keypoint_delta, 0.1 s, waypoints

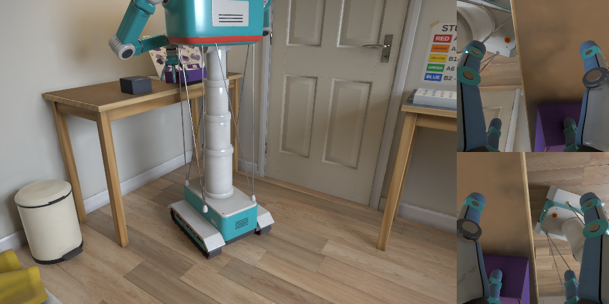R -85 276 2037, -5 100 -6, 10 -6 -99, 126, tips 0 -73 123, 73 0 123, 0 73 123, -72 0 124. L -300 277 1768, 5 100 8, -99 6 -13, 126, tips 0 73 123, 73 0 123, 0 -73 123, -72 0 124. Base. Camera 1133, 0 38 92, 100 0 0

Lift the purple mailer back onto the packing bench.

R498515499496501495499500504t500500500m500500499r490500496 L500515501502501504502500500t500500499i499500500m500499501r490500495 B500500501
